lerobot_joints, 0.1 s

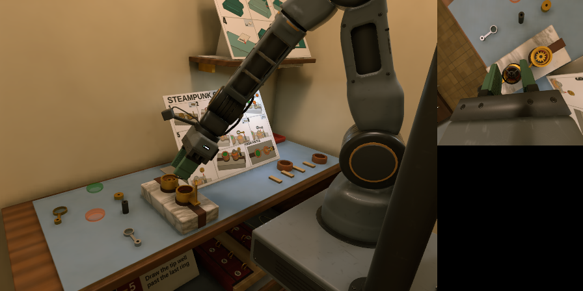R joints -24 10 134 71 25 74, 392 230 992, 23 53 -81, 92 -40 0, 36. Torso joints 528. Base. Camera -129 553 1291, 71 -60 -36, -64 -77 3
{"j1.pos": -24.1, "j2.pos": 9.6, "j3.pos": 134.1, "j4.pos": 71.0, "j5.pos": 24.5, "j6.pos": 74.2, "grip.pos": 38, "t1.pos": 527.9, "forward.pos": 0.0, "left.pos": 0.0, "turn_left.pos": 0.0}

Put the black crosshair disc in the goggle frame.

{"j1.pos": -24.2, "j2.pos": 10.6, "j3.pos": 134.3, "j4.pos": 72.5, "j5.pos": 23.8, "j6.pos": 72.4, "grip.pos": 34, "t1.pos": 528.0, "forward.pos": 0.1, "left.pos": 0.0, "turn_left.pos": 0.0}
